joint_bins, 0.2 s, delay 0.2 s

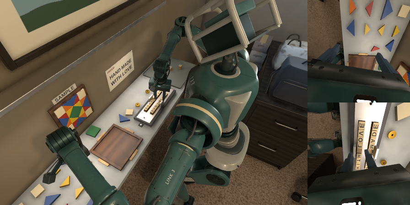R joints 101 24 -104 124 -88 76 -8, 313 -42 82, 1 1 -100, 95 30 1, 35. L joints 97 95 -85 109 -87 101 -84, 335 484 164, 1 0 -100, 99 -16 1, 110. Torso joints 335. Base. Camera -19 585 802, 35 -59 -73, -87 -50 -1

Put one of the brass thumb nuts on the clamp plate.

123 121 132 109 128 132 30 80 128 128 128 128 128 128 128 255 128 128 128 128
